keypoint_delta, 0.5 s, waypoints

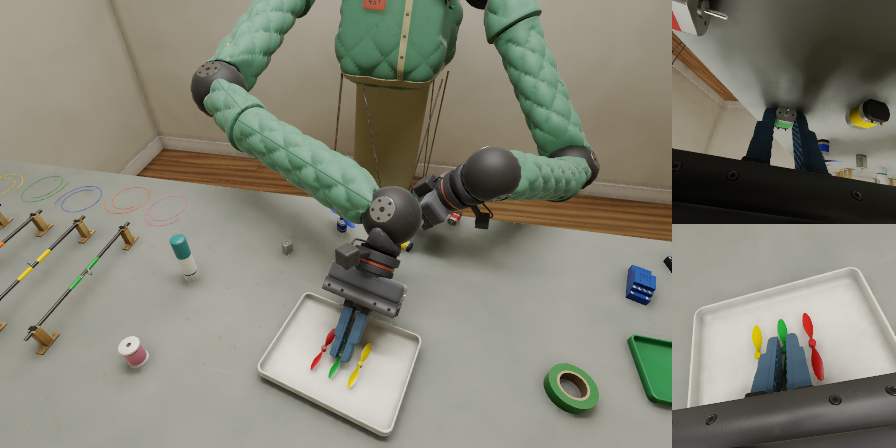R 10 504 271, -35 65 -67, -89 0 46, 7. L 133 506 564, -56 75 35, -53 0 -85, 20. Camera 524, 0 68 73, 100 0 0

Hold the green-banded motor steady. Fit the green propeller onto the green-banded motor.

R499499499495500504508500497 L499499500504501505497501494
